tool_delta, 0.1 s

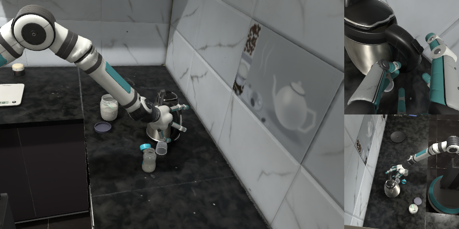R 87 702 1006, 53 60 60, 41 44 -80, 86, tips 0 -16 147, 85 -28 146, 37 51 148, -43 60 146, -14 -4 146. Camera 854, 7 55 83, 99 -12 0

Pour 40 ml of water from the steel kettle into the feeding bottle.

R497501483500500500499t500500501i501500499m499498499r500500500l500500500
